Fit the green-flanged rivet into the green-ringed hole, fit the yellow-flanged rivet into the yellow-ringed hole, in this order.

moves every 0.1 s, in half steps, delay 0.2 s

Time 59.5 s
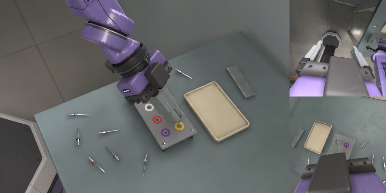C554 R513647344557573464446500416001e443533373 L469584439500600500547500412094e389532463

R500506500
R500510500
R500514500
R500514500500500500513
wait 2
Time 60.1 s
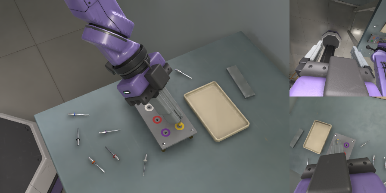C554 R513649344557573463446500416006e444534373 L469584439500600500547500412094e389532463

hold
hold
hold
R495480502
R491458505500500500515
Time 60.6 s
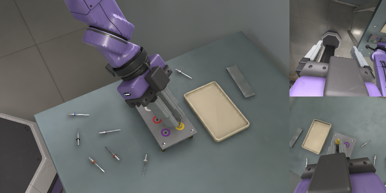C554 R513650344557573464446500416014e444535372 L469584439500600500547500412094e389532463

R481426511
R474404517500500500518
R468398520e399452563
R470404521500500500507e403456545
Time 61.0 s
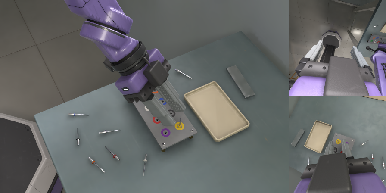C554 R512643345557574464447500416042e437529376 L470584439500600500547500412094e389532463

R474424517e424462519
R481446511e446470501
R488470506e469480494
Re485490495
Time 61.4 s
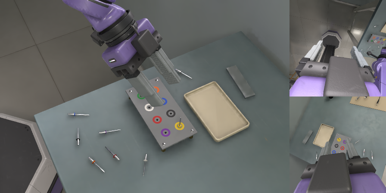C554 R507628348558573464447500415050e423522381 L469584439500600500547500412094e389532463

hold
hold
hold
hold
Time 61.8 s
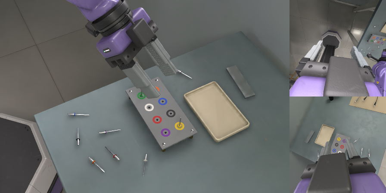C554 R506626348557573464447500415050e422521381 L469584439500600500547500412094e389532463

hold
hold
hold
hold
